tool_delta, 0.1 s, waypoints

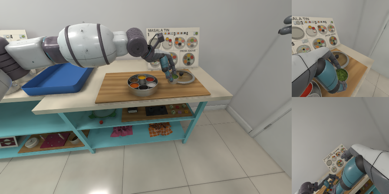R 330 33 258, -79 32 52, 54 -5 84, 119, tips 21 -14 152, 30 130 154, 6 130 155. L 141 274 496, 53 82 -24, -42 0 -91, 31, tips 22 -23 153, 22 -94 155, 9 -54 80. Camera 1245, 0 65 76, 100 0 0

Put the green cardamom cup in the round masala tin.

R501500501500500500500 L485506484504500493486t501490499i501510499m500500499
